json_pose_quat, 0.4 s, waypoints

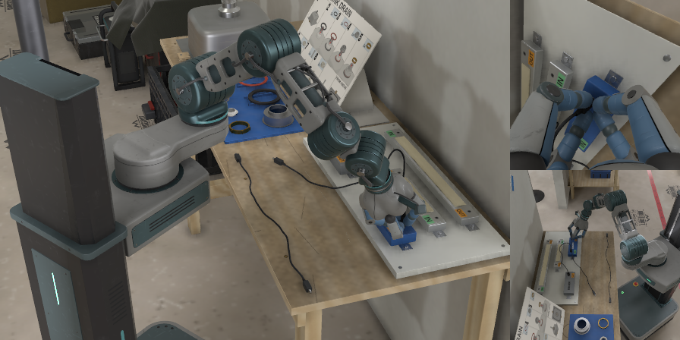R 335 -474 64, 49 -6 -87, -50 80 -33, 8, tips 0 -18 154, 9 0 151, 0 9 151, -17 0 154. Base. Camera -936 -1148 1092, 65 55 -53, 63 -77 -2
{"arm": {"position": [0.335, -0.474, 0.064], "rotation": [0.231, -0.298, 0.920, -0.106], "gripper": 0.008, "thumb": [0.000, -0.018, 0.154], "index": [0.009, 0.000, 0.151], "middle": [0.000, 0.009, 0.151], "ring": [-0.017, 0.000, 0.154]}, "base": [0.000, 0.000, 0.000]}

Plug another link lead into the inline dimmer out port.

{"arm": {"position": [0.334, -0.473, 0.057], "rotation": [0.104, -0.306, 0.945, -0.038], "gripper": 0.000, "thumb": [0.000, 0.010, 0.135], "index": [-0.024, 0.000, 0.122], "middle": [0.000, -0.024, 0.121], "ring": [0.025, 0.000, 0.119]}}
